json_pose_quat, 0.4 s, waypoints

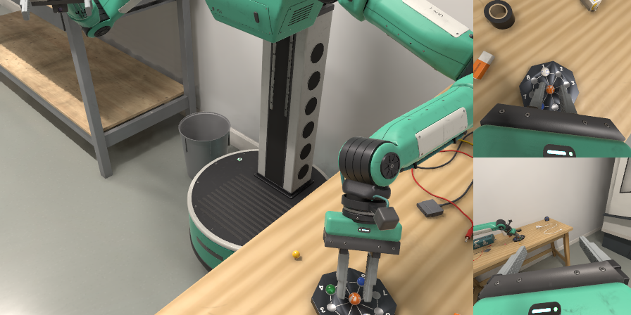R 592 -65 305, 48 87 -13, 88 -48 3, 110. L 541 667 36, 42 31 -85, 60 -80 0, 29. Camera 984 846 655, -55 -55 -62, -71 71 0
{"right": {"position": [0.592, -0.065, 0.305], "rotation": [0.327, -0.641, -0.392, -0.572], "gripper": 0.110}, "left": {"position": [0.541, 0.667, 0.036], "rotation": [0.085, -0.913, -0.305, -0.258], "gripper": 0.029}}

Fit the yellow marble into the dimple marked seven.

{"right": {"position": [0.592, -0.066, 0.305], "rotation": [0.327, -0.641, -0.392, -0.573]}, "left": {"position": [0.528, 0.601, 0.069], "rotation": [0.079, -0.919, -0.291, -0.255], "gripper": 0.037}}
